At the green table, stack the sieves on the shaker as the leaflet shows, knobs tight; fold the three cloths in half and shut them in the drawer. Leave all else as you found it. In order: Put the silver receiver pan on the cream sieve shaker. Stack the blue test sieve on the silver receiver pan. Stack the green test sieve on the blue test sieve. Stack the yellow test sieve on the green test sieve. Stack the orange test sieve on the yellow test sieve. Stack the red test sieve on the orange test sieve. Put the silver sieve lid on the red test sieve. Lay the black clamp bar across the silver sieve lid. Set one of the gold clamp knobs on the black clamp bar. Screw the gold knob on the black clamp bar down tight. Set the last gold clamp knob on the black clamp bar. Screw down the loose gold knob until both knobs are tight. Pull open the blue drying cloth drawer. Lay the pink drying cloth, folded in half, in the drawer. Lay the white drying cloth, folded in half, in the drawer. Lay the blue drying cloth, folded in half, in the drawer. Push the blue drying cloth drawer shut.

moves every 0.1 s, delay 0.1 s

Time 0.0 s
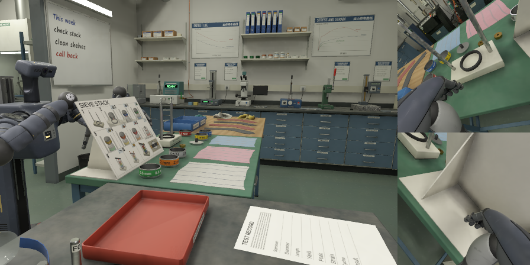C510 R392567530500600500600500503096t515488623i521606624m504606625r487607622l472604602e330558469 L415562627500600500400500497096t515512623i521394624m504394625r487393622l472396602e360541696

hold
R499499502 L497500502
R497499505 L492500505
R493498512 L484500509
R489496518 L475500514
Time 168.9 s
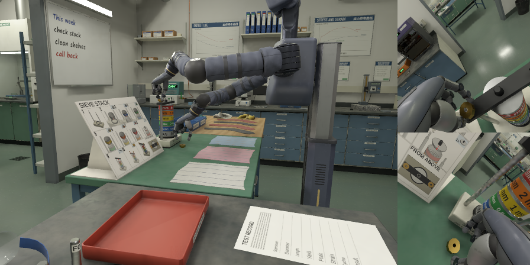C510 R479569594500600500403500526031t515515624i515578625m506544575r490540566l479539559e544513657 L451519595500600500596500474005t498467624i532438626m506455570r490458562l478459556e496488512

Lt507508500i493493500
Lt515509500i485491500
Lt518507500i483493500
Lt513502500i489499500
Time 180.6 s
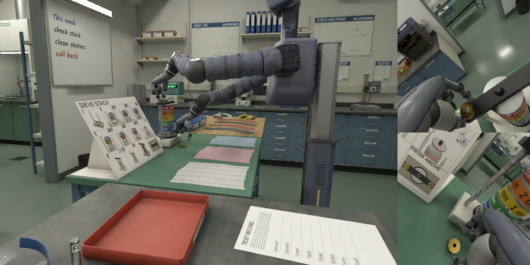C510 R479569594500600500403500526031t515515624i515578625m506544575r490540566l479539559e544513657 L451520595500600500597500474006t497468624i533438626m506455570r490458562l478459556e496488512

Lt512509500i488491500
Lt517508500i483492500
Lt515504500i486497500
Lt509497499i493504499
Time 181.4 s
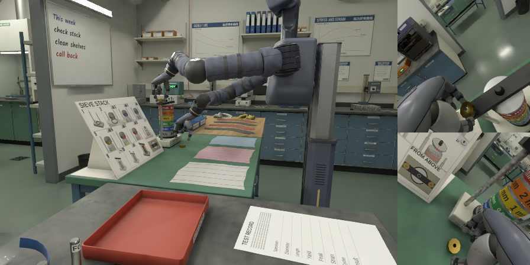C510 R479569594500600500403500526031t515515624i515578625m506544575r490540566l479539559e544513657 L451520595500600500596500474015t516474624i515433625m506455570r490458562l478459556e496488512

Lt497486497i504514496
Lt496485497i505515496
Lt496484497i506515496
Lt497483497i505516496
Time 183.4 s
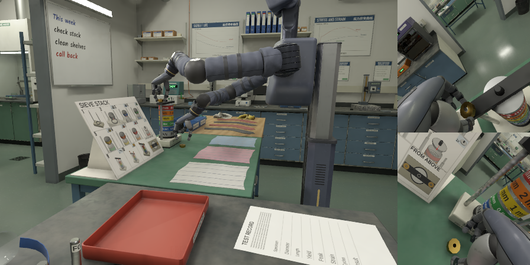C510 R479569594500600500403500526031t515515624i515578625m506544575r490540566l479539559e544513657 L451520595500600500596500474014t515473624i515433626m506455570r490458562l478459556e496488512

Lt497486497i504514496
Lt496485497i505515496
Lt496484497i505515496
Lt497483497i504516496
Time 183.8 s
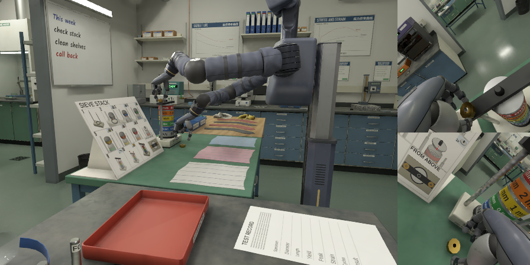C510 R479569594500600500403500526031t515515624i515578625m506544575r490540566l479539559e544513657 L451520595500600500597500474013t510472624i521433626m506455570r490458562l478459556e496488512

Lt499482498i502517496
Lt500483498i499517496
Lt496497500i503505499
Lt495500500i503502500
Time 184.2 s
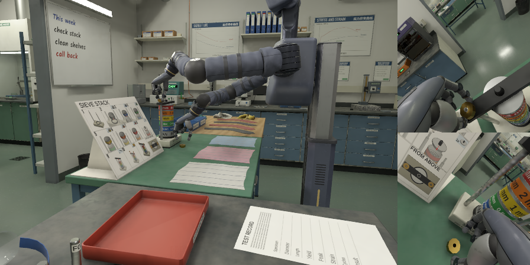C510 R479569594500600500403500526031t515515624i515578625m506544575r490540566l479539559e544513657 L451519595500600500597500474006t501467624i530437626m506455570r490458562l478459556e496488512

Lt495502500i504500499
Lt498503500i501498500
Lt505507500i494494500
Lt514509500i487492500
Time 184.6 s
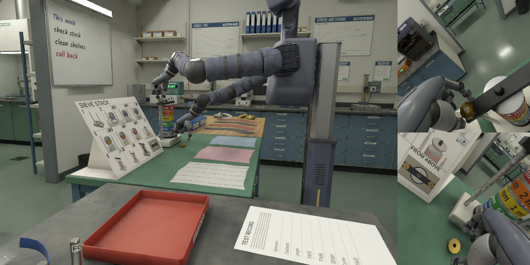C510 R479569594500600500403500526031t515515624i515578625m506544575r490540566l479539559e544513657 L451520595500600500596500474009t497469624i533436626m506455570r490458562l478459556e496488512

Lt518508500i483493500
L500500500t514503499i487498499
Lt507495499i494505499
Lt503488498i500512498
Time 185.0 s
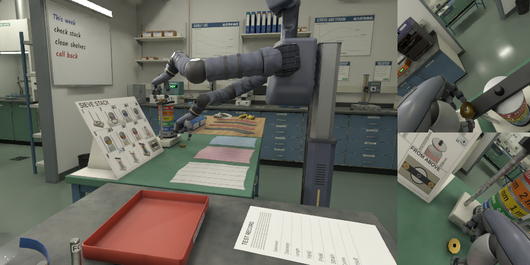C510 R479569594500600500403500526031t515515624i515578625m506544575r490540566l479539559e544513657 L451520595500600500596500474019t516477624i515429625m506455570r490458562l478459556e496488512

Lt501485497i502515497
Lt497486497i502514497
Li503514497
Lt496486497i504514497
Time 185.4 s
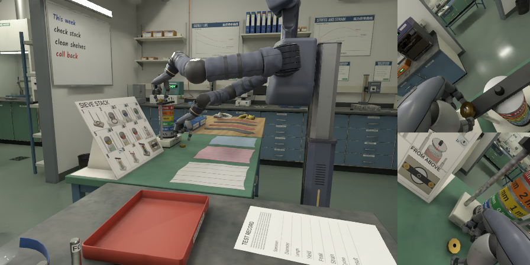C510 R479569594500600500403500526031t515515624i515578625m506544575r490540566l479539559e544513657 L451520595500600500596500474015t515474624i515433625m506455570r490458562l478459556e496488512

Lt496485497i505515496
Lt496484497i505515496
Lt497483497i504516496
Lt499482497i503517495
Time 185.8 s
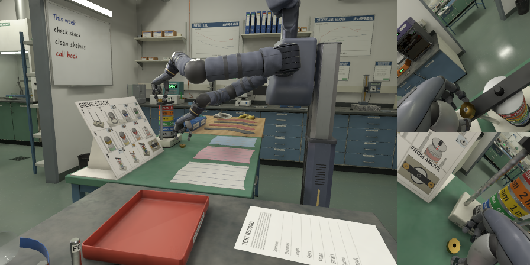C510 R479569594500600500403500526031t515515624i515578625m506544575r490540566l479539559e544513657 L451520595500600500596500474012t507472624i522434626m506455570r490458562l478459556e496488512

Lt500482498i501517496
Li499516496
Lt496499500i503502500
Lt496502500i504499500
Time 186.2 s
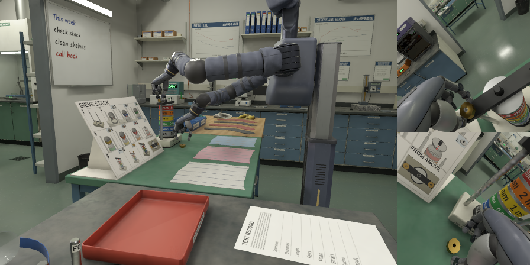C510 R479569594500600500403500526031t515515624i515578625m506544575r490540566l479539559e544513657 L451520595500600500596500474004t500466624i530439626m506455570r490458562l478459556e496488512

Lt497504500i503498500
Lt502506500i498495500
Lt510509500i490492500
Lt517509500i484492500
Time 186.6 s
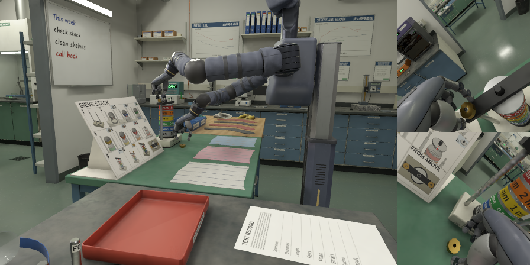C510 R479569594500600500403500526031t515515624i515578625m506544575r490540566l479539559e544513657 L451520595500600500597500474011t499470624i532435626m506455570r490458562l478459556e496488512

Lt516506500i484495500
Lt510499499i491502499
Lt504490498i498510498
Lt501485497i501516497
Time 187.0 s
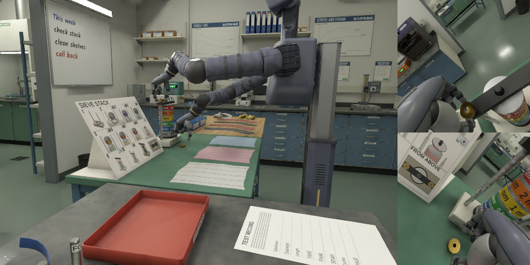C510 R479569594500600500403500526031t515515624i515578625m506544575r490540566l479539559e544513657 L451520595500600500596500474018t516476624i515430625m506455570r490458562l478459556e496488512

Lt497486497i502515497
hold
Lt497487497i504514496
Lt496486497i505515496
Lt496485497i506515496
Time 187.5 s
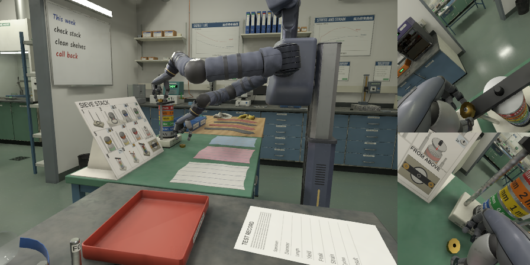C510 R479569594500600500403500526031t515515624i515578625m506544575r490540566l479539559e544513657 L451520595500600500596500474015t514473624i516432626m506455570r490458562l478459556e496488512

Lt496483497i505516496
Lt497482498i503517496
Lt499482498i501517496
Li499517496
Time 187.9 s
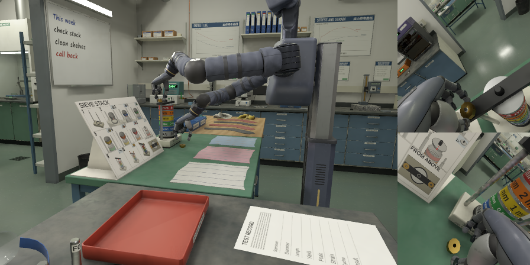C510 R479569594500600500403500526031t515515624i515578625m506544575r490540566l479539559e544513657 L451520595500600500597500474010t505470624i525434626m506455570r490458562l478459556e496488512

Lt497497500i504505499
Lt496501500i504502499
Lt496503500i504500499
Lt500505500i500497500
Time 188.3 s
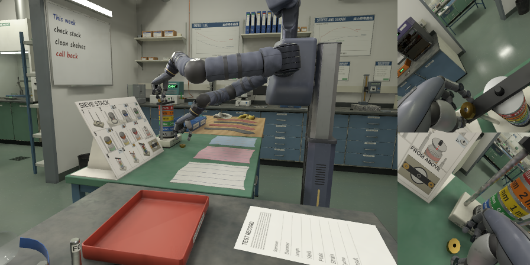C510 R479569594500600500403500526031t515515624i515578625m506544575r490540566l479539559e544513657 L451520595500600500597500474006t499467624i532438626m506455570r490458562l478459556e496488512

Lt507508500i493493500
Lt514509500i485491500
L500500500t517507500i483494500
Lt513501499i489499499
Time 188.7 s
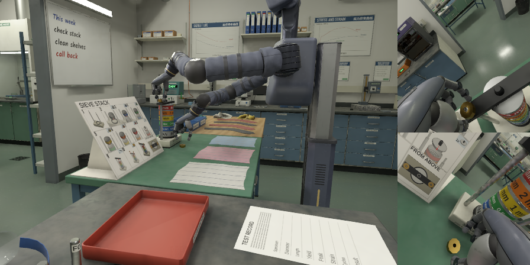C510 R479569594500600500403500526031t515515624i515578625m506544575r490540566l479539559e544513657 L451520595500600500596500474016t504474624i526431626m506455570r490458562l478459556e496488512

Lt507493499i496507499
Lt502486498i500514498
Lt501485497i502515497
Lt497487497i502514497
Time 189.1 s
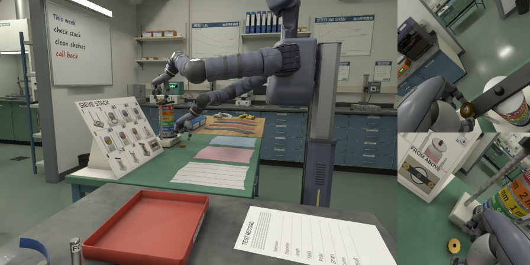C510 R479569594500600500403500526031t515515624i515578625m506544575r490540566l479539559e544513657 L451520595500600500596500474015t517474624i515432625m506455570r490458562l478459556e496489512

hold
Lt496486496i504514496
Lt495485497i505515496
Lt495484497i505515496
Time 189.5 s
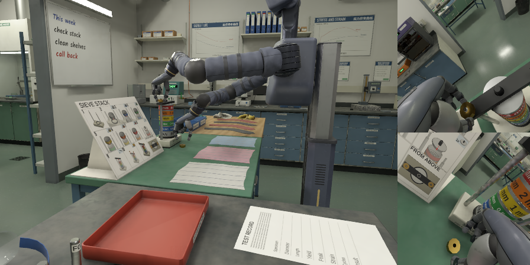C510 R479569594500600500403500526031t515515624i515578625m506544575r490540566l479539559e544513657 L451520595500600500596500474014t514473624i516433626m506455570r490458562l478459556e496489512

Lt496483497i504516496
Lt498482497i503516496
Lt500482498i501517496
hold
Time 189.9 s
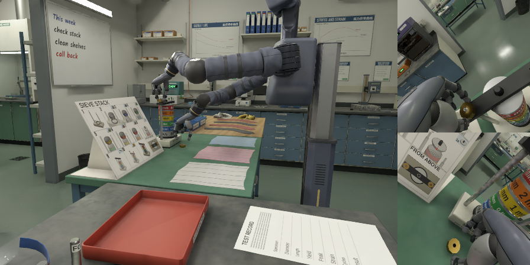C510 R479569594500600500403500526031t515515624i515578625m506544575r490540566l479539559e544513657 L451520595500600500596500474009t504469624i526436626m506455570r490458562l478459556e496488512

Lt496499500i504502500
Lt495502500i505499500
Lt497504500i503498500
Lt503507500i496494500
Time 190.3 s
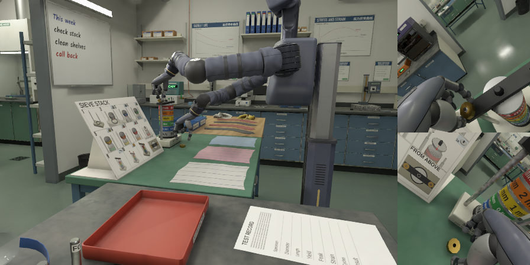C510 R479569594500600500403500526031t515515624i515578625m506544575r490540566l479539559e544513657 L451520595500600500597500474005t498467624i533438626m506455570r490458562l478459556e496488512

Lt512509500i488491500
Lt517508500i483492500
Lt515504499i486497499
Lt509497499i493504499
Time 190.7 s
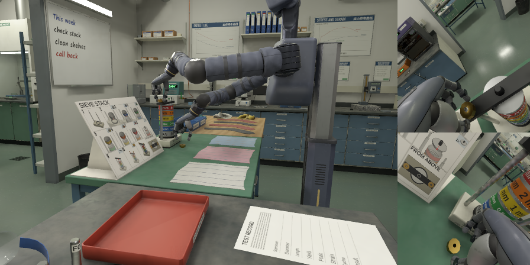C510 R479569594500600500403500526031t515515624i515578625m506544575r490540566l479539559e544513657 L451520595500600500597500474018t508476625i522429626m506455570r490458562l478459556e496489512

Lt504489498i499511498
Lt501485497i501515497
Lt498486497i502515497
Lt497487497
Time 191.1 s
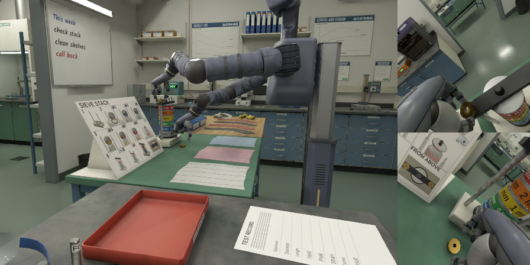C510 R479569594500600500403500526031t515515624i515578625m506544575r490540566l479539559e544513657 L451520595500600500596500474015t516474624i515432625m506455570r490458562l478459556e496489512

Lt497486497i504514496
Lt496485497i505515496
Lt496484497i505515496
Lt497483497i505516496
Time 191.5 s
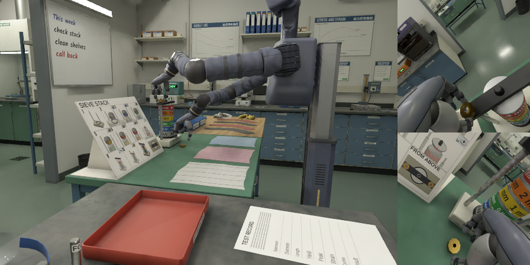C510 R479569594500600500403500526031t515515624i515578625m506544575r490540566l479539559e544513657 L451520595500600500597500474014t512473624i518433626m506455570r490458562l478459556e496489512

Lt498482497i503517496
Lt500482498i502517496
Lt502483498i499517496
Lt497498500i503503499
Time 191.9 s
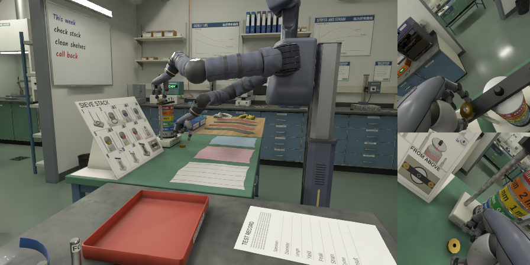C510 R479569594500600500403500526031t515515624i515578625m506544575r490540566l479539559e544513657 L451520595500600500596500474008t502468624i528437626m506455570r490458562l478459556e496488512

Lt496501500i504500499
Lt496503500i503498499
Lt500505500i499496500
Lt509508500i492492500
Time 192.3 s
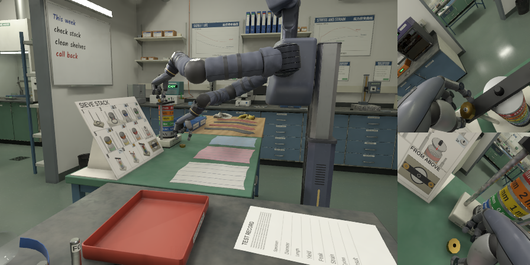C510 R479569594500600500403500526031t515515624i515578625m506544575r490540566l479539559e544513657 L451520595500600500597500474006t497468624i533438625m506455570r490458562l478459556e496488512

Lt516509500i484492500
Lt518507500i484494500
Lt512501499i490501500
Lt505492498i497509499
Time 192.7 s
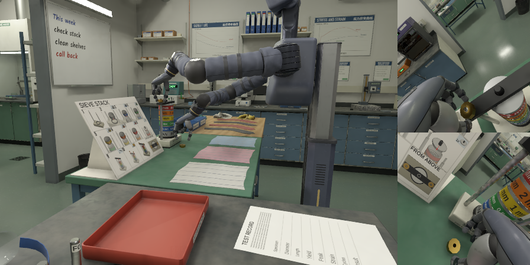C510 R479569594500600500403500526031t515515624i515578625m506544575r490540566l479539559e544513657 L451520595500600500596500474020t512477624i519429625m506455570r490458562l478459556e496489512

Lt501485497i501515497
Lt497486497i502515497
hold
Lt497487497i503514496
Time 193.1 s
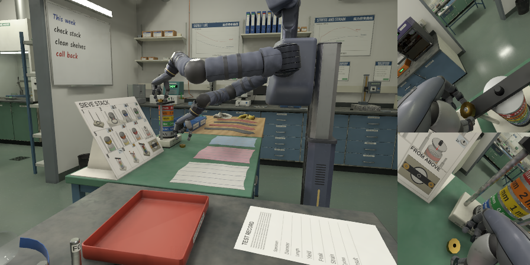C510 R479569594500600500403500526031t515515624i515578625m506544575r490540566l479539559e544513657 L451520595500600500596500474015t516473624i515433625m506455570r490458562l478459556e496489512

Lt496486497i504514496
Lt495485497i505515496
Lt495484497i505515496
Lt496483497i504516496
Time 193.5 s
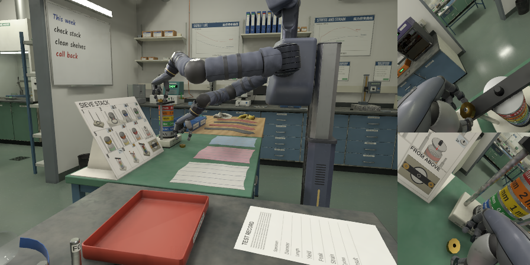C510 R479569594500600500403500526031t515515624i515578625m506544575r490540566l479539559e544513657 L451520595500600500596500474014t511473624i519433626m506455570r490458562l478459556e496488512

Lt498482498i502517496
Lt500482498i500517496
Lt495496500i504505500
L500501499t495499499i504502499
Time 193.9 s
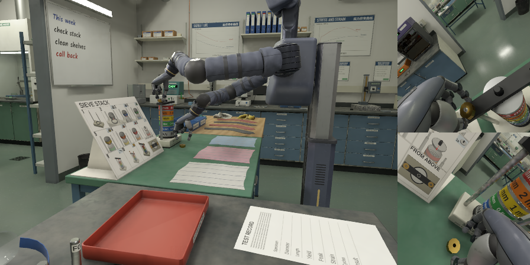C510 R479569594500600500403500526031t515515624i515578625m506544575r490540566l479539559e544513657 L451520595500600500596500474007t502468624i528437626m506455570r490458562l478459556e496488512

Lt495502500i504500499
Lt498504500i501498499
Lt506508500i495494500
Lt514509500i487491500
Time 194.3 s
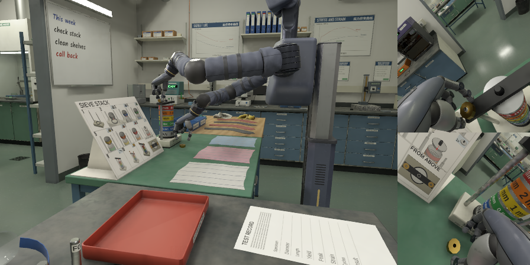C510 R479569594500600500403500526031t515515624i515578625m506544575r490540566l479539559e544513657 L451520595500600500597500474008t496469624i533437625m506455570r490458562l478459556e496489512

Lt518508500i483493500
Lt514503500i487498500
Lt507495498i494506499
Lt503487497i500513498
